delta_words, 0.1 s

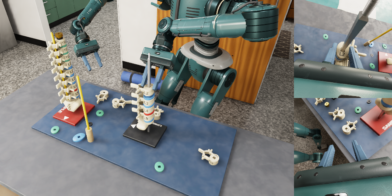R -252 583 1000, 42 70 -58, -81 0 -59, 48. L 8 459 661, -32 69 -64, -89 0 45, 32. Base. Camera 701, 0 61 79, 100 0 0

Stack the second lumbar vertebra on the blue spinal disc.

R up 1 L down 8 tipaway 0 close 8 B500500500
